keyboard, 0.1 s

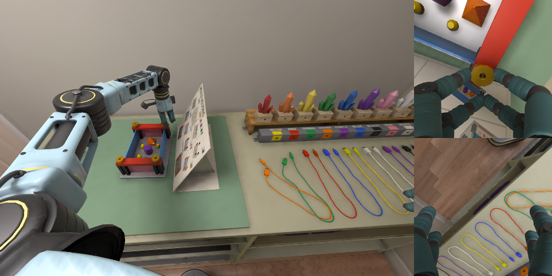R 473 327 104, 0 100 0, -76 0 65, 112, tips 19 -66 131, 19 66 131, -19 66 131, -19 -66 131. L -184 487 591, -1 100 0, -44 0 90, 21, tips 19 18 130, 19 -19 131, -19 -4 127, -19 6 127. Base. Head 27 45. Camera 601, 0 71 70, 100 0 0

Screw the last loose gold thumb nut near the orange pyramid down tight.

L> s2 e6 x14
